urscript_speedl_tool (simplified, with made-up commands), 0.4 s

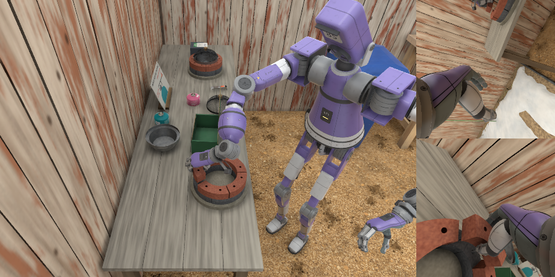R -43 978 878, -15 92 37, -99 -13 -9, 39, tips 16 17 125, 22 71 125, 5 71 125, -12 71 121. L 582 958 496, -18 79 -59, 98 15 -10, 62, tips 15 -9 125, 21 -85 126, 4 -85 126, -12 -86 122. Base. Camera 1109, 0 67 74, 100 -1 0

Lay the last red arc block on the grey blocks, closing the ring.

right: speedl(in_tool([0.015, -0.005, 0.039, 0.02, 0.00, -0.02]), a=5)
right: rq_move(190)
right: set_thumb([0.000, 0.000, 0.000])
right: set_index([0.000, 0.000, 0.000])
right: set_middle([0.000, 0.000, 0.000])
right: set_ring([0.000, 0.000, 0.000])
left: speedl(in_tool([0.000, 0.000, 0.000, 0.00, 0.00, 0.00]), a=5)
left: rq_move(91)
left: set_thumb([0.000, 0.000, 0.000])
left: set_index([0.000, 0.000, 0.000])
left: set_middle([0.000, 0.000, 0.000])
left: set_ring([0.000, 0.000, 0.000])
set_base([0.000, 0.000, 0.000])
